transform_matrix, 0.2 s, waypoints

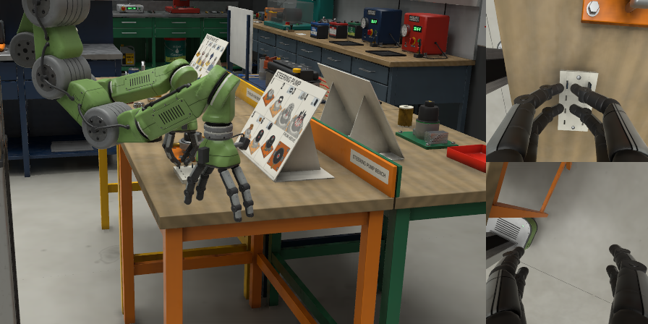R 384 -507 106, 1 0 -100, 52 -86 1, 126, tips 18 -74 147, 18 74 147, -18 74 147, -18 -74 147. L 422 57 44, 0 0 -100, 100 3 0, 9, tips 18 12 147, 18 -13 147, -18 -12 147, -18 12 146. Base. Camera 35 -1794 589, 29 92 -28, 96 -29 2
right matrix: 0.857 0.516 0.010 0.384 0.516 -0.857 -0.001 -0.507 0.008 0.006 -1.000 0.106; gripper: 0.126; thumb: 0.018 -0.074 0.147; index: 0.018 0.074 0.147; middle: -0.018 0.074 0.147; ring: -0.018 -0.074 0.147
left matrix: -0.032 0.999 -0.005 0.422 1.000 0.032 0.002 0.057 0.002 -0.005 -1.000 0.044; gripper: 0.009; thumb: 0.018 0.012 0.147; index: 0.018 -0.013 0.147; middle: -0.018 -0.012 0.147; ring: -0.018 0.012 0.146
base: 0.000 0.000 0.000

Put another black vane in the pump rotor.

right matrix: 0.857 0.516 0.010 0.384 0.516 -0.857 -0.002 -0.507 0.008 0.007 -1.000 0.106
left matrix: -0.002 1.000 -0.003 0.421 1.000 0.002 0.001 0.057 0.001 -0.003 -1.000 0.029
